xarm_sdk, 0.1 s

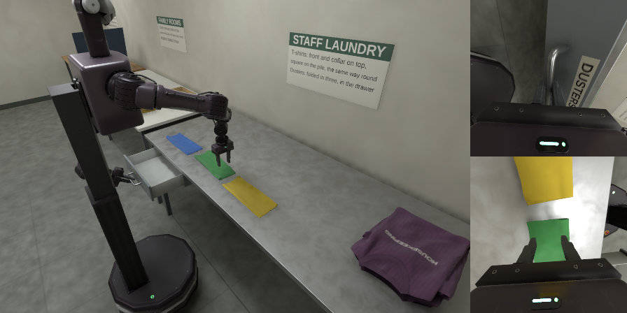R 487 -126 887, 0 0 -100, -100 5 0, 50. L 81 309 700, 80 -16 -58, 59 1 81, 12. Base. Camera -157 -1158 1693, 48 69 -54, 80 -59 -4
right.set_servo_cartesian([487.3, -126.4, 886.7, -179.8, 0.0, -92.9])
right.set_gripper_position(386)
left.set_servo_cartesian([80.8, 308.9, 700.0, 125.8, 5.8, 82.7])
left.set_gripper_position(91)
base.move(0.0, 0.0, 0.0)

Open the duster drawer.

right.set_servo_cartesian([486.8, -126.3, 885.3, -179.8, 0.0, -92.9])
left.set_servo_cartesian([64.1, 309.2, 699.0, 124.9, 5.4, 82.7])
left.set_gripper_position(53)
